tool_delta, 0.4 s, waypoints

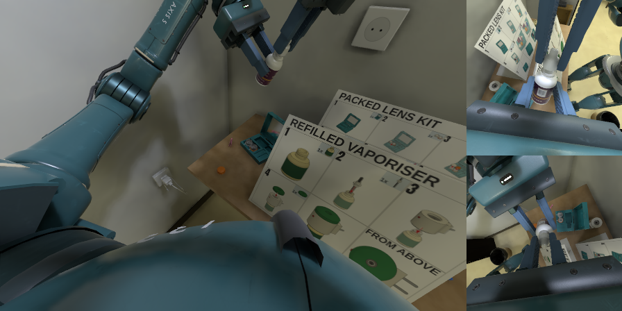R 98 86 351, -33 88 33, 77 5 63, 20. L 76 131 373, 60 68 -41, -62 8 -78, 35. Base. Head 17 49. Camera 506, 0 75 66, 100 0 0

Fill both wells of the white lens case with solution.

R500500497500500500481 L500500500500500500465 B500500500 E500500
